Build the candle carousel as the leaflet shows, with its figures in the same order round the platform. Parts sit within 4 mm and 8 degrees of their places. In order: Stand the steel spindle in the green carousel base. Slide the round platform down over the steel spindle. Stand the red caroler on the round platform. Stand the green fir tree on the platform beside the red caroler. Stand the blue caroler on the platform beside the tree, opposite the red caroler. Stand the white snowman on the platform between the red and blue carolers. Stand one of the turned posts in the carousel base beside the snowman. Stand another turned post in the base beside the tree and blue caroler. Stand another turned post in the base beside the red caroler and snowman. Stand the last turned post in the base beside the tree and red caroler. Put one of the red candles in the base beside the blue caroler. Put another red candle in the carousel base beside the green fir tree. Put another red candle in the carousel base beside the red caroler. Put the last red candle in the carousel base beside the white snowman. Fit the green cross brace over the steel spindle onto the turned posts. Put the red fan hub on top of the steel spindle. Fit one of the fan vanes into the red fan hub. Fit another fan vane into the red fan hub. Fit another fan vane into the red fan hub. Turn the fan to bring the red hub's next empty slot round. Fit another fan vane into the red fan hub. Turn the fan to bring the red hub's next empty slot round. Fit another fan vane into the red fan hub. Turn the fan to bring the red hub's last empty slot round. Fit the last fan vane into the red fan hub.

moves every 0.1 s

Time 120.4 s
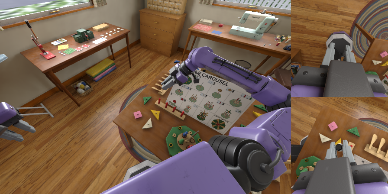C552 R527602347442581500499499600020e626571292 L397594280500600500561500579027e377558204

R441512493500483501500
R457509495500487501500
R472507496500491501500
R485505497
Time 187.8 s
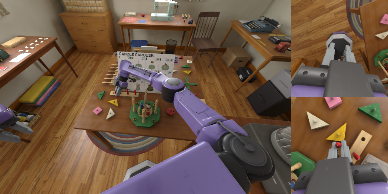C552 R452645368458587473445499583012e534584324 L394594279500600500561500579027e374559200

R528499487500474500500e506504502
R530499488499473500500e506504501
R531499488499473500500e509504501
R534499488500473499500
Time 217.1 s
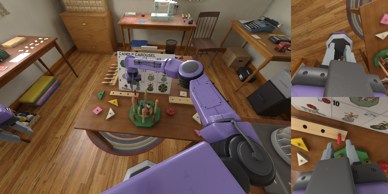C552 R485642379500600500595500532034e549567329 L394594279500600500561500579027e374559200

R500532499e495517500
R500531499e495518500
R500525500e496513499
R500518500e498510499
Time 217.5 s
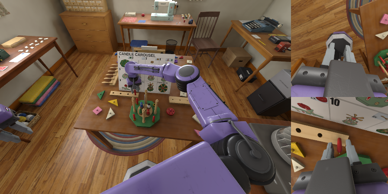C552 R485651378500600500595500532034e548572328 L394594279500600500561500579027e374559200

hold
hold
hold
hold
R500500500500500500473
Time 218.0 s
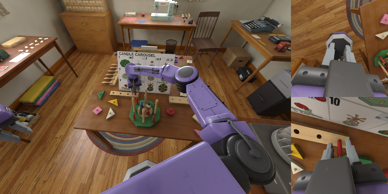C552 R485653379500600500595500532034e547573328 L394594279500600500561500579027e374559200

hold
hold
hold
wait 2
R500494500
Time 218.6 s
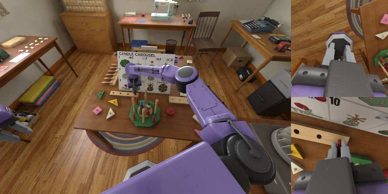C552 R485653379500600500595500532012e547573328 L394594279500600500561500579027e374559200

R501487500
R507476499500497500500
R516469497500494500500
R533468494500491500500e542480503
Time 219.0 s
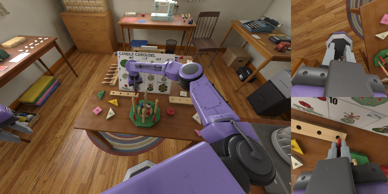C552 R486647378500600500594500534012e551569329 L394594279500600500561500579027e374559200

R550471492500490500500e559481500
R564478489500490500500e569483496
R571484486499491499500e573489490
R570489478499490499500e573491484
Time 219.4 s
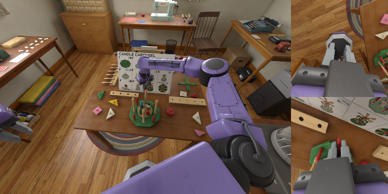C552 R506639375500600501589500545012e570564328 L394594279500600500561500579027e373559200

R563491470499489499500e568494480
R547494458499489499500e558495479
R529497449499489499500e547498480
R514505448499489499500
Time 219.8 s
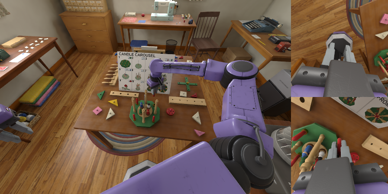C552 R520637362500600501583500555012e589563322 L394594279500600500561500579027e373559200

R505514454499490500500
R501519468499492500500
R499519481499494500500
R500513491
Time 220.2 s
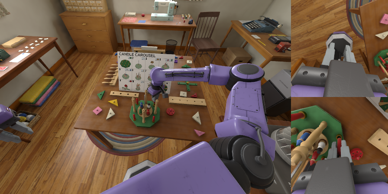C552 R521643352500600500578500562012e594564319 L394594279500600500561500579027e374559200

hold
R500503499
hold
hold
hold
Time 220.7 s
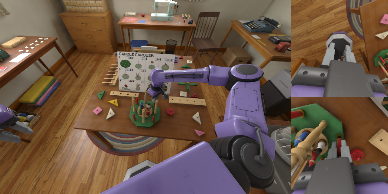C552 R521644352500600500578500563012e594565320 L394594279500600500561500579027e374559200

hold
R500502500
R500503500
R499505500
R499506500501500500500
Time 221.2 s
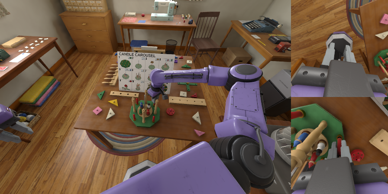C552 R520645352500600500578500563012e594565320 L394594279500600500561500579027e373559200

R500507500
R500507500
R500507500
R500507500
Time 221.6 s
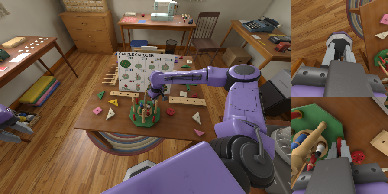C552 R520647352500600501578499563012e594566320 L394594279500600500561500579027e373559200

R500507500
R500507500
R500506500
R500506500
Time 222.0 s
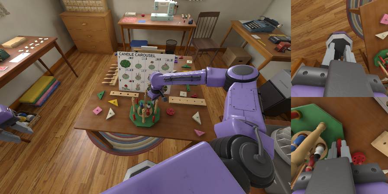C552 R520649352500600501578499563012e593566320 L394594279500600500561500579027e374559200

hold
hold
R500500500
hold
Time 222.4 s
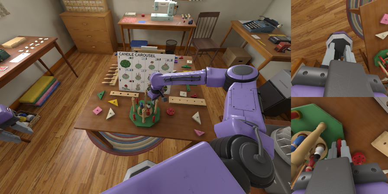C552 R520649352500600501578499563012e593566321 L394594279500600500561500579027e374559200

hold
hold
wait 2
R500500500500500500514
hold
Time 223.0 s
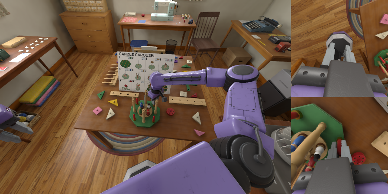C552 R520649352500600501578499563025e593566320 L394594279500600500561500579027e374559200

hold
R500497500
R500491500
R502480501501501501500
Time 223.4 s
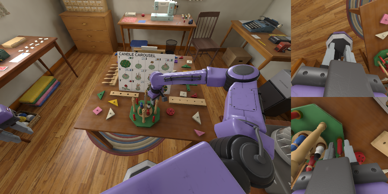C552 R520648352500600501578499563026e593566320 L394594279500600500561500579027e374559200

R506468502502503502500
R516463506504505503500
R529466510505506504500
R543478517507507505500
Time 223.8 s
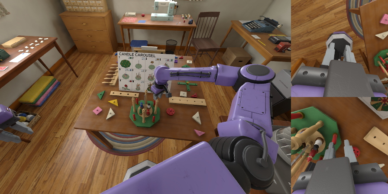C552 R524638354497600505580499559026e599563316 L394594279500600500561500579027e374559200

R554491523508508506500
R559500530508508506500
R560505536508508505516
R559507541507508504500
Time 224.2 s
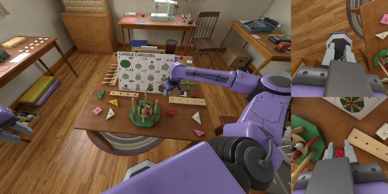C552 R541637362491599513585500552027e612566306 L394594279500600500561500579027e373559200

R558509544507507503500
R557509547507506503500
R556509548506506503500
R555508550506505503500
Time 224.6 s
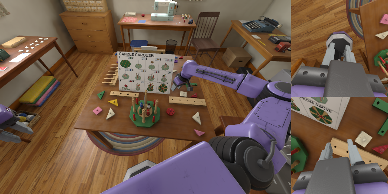C552 R561640378489597521589500546042e616568300 L394594279500600500561500579027e373559200

R554508550506506503500e499505503
R553508551507506502500e496504506
R552508552507506502500e493504510
R551508552508506502500
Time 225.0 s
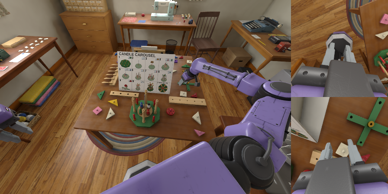C552 R578642394487595528592500540042e615569302 L394594279500600500561500579027e374559200

R551508552508506503500
R547507548507506503500
R542506543507506502500
R532504534
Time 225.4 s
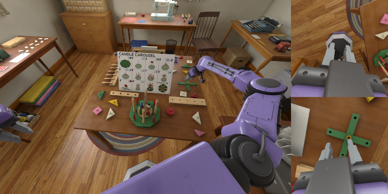C552 R593645408486593535594501534042e610571307 L394594279500600500561500579027e373559200

R523503525504503501500
R513501515503502500500
hold
hold
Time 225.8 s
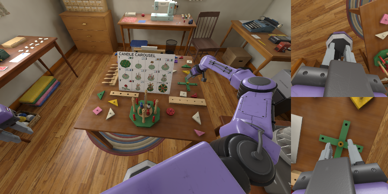C552 R598645413487591538595500532042e607572311 L394594279500600500561500579027e373559200

R501500501
R500500501
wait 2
R499502500
R499506500500500501500
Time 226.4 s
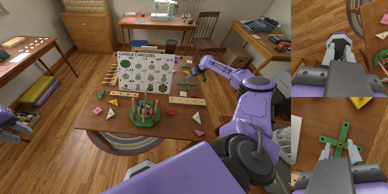C552 R598646413487591539595500532042e606572311 L394594279500600500561500579027e373559200

R499515500
R499525500
R499531500
R499534500
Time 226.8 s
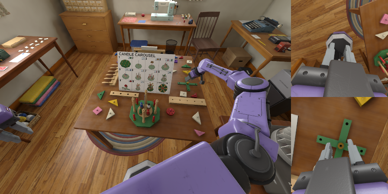C552 R597653413486591538595500532042e605574313 L394594279500600500561500579027e373559200

R500529500
R499522500
R500514499
hold
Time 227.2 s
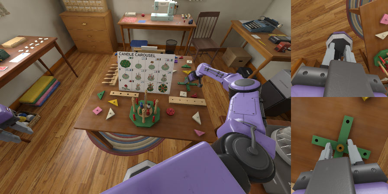C552 R597660413486591539595500532042e602577314 L394594279500600500561500579027e373559200

hold
hold
R500500500500500500469
hold
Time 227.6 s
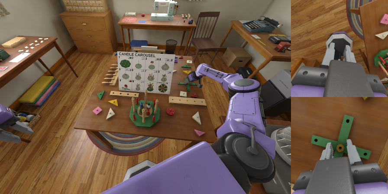C552 R597660413487591539595500532022e602577314 L394594279500600500561500579027e373559200

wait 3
R500500500500500500492
hold
hold
R500493500
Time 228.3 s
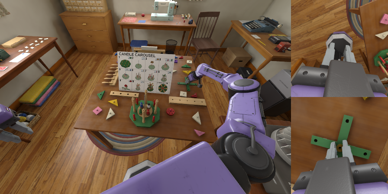C552 R597660413486591539595500532018e602578315 L394594279500600500561500579027e373559200

R500485499
R498469493e518486487
R494457484e529482476
R488451469
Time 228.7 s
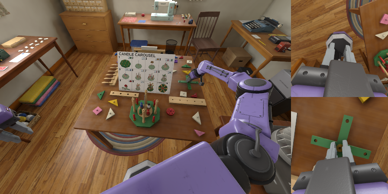C552 R596651410487591539595500532018e606574311 L394594279500600500561500579027e373559200

R483452456
R476458445
R471465440
R463469440
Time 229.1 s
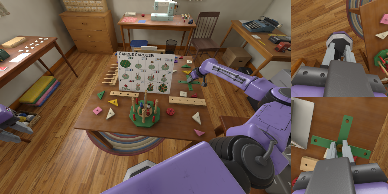C552 R590640397487591539595500532018e619571296 L394594279500600500561500579027e373559200

R457470443
R451470447
R447470451
R444470455
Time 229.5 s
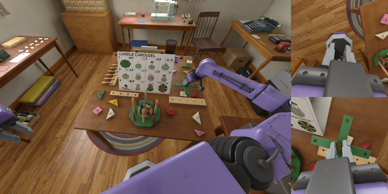C552 R574629378487591539595500532018e625573286 L394594279500600500561500579027e373559200

R441470459
R439470462
R437471463
R436471464
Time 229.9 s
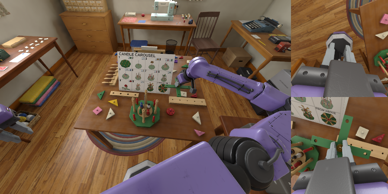C552 R555620366487591539595500532018e624572287 L394594279500600500561500579027e373559200

R436471465
R436471466
R436471467
R436471467e470478539
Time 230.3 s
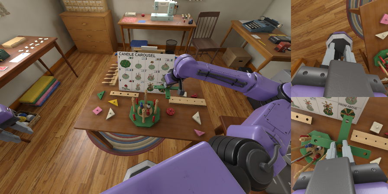C552 R535611356487591539595500532018e619567297 L394594279500600500561500579027e373559200

R436472466e464476540
R436474465e459472539
R436477466e454469537
R441484469
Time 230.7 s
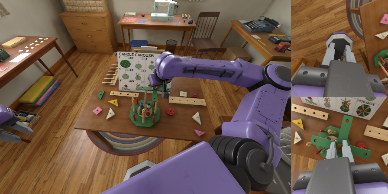C552 R515603346487591539595500532018e607558310 L394594279500600500561500579027e373559200

R449492473
R464501481
R478507488
R490508494
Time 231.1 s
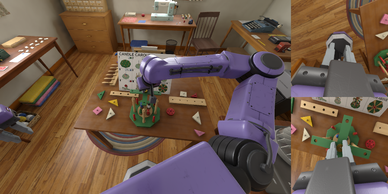C552 R504602340487591539595500532018e595552317 L394594279500600500561500579027e374559200

hold
hold
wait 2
R500501500
R500502500
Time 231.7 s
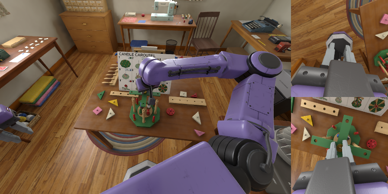C552 R503604340487591539595500532018e594552317 L394594279500600500561500579027e374559200

R500504500501501500500
R500506500
R500507500
R500508500500501500500
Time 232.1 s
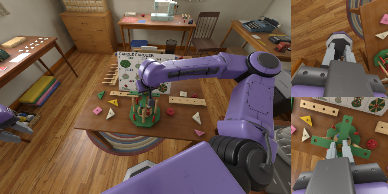C552 R503605340487591539595500531018e594552317 L394594279500600500561500579027e373559200

R500508500
R500508500
R500507500
R500507499
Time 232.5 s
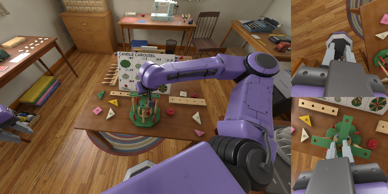C552 R503608340487591539595500531018e594553318 L394594279500600500561500579027e374559200

R500507500
R500507500
R500507500
R500507500
